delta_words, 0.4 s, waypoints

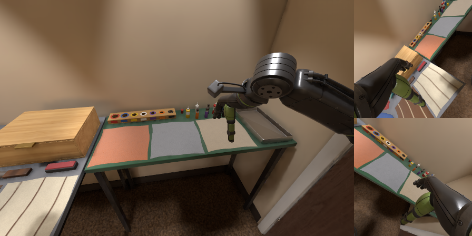R 149 283 363, 0 100 0, -14 0 99, 96, tips 15 -12 123, 21 106 124, 4 106 125, -13 107 122, -28 104 102. L -487 196 145, 0 100 -1, -20 -1 -98, 96, tips 15 12 123, 21 -106 124, 4 -106 125, -13 -107 122, -28 -104 102. Base. Head -8 35. Camera 509, 0 57 82, 100 0 0

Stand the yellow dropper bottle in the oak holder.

R away 1 tipaway 0 L right 0 B603493502
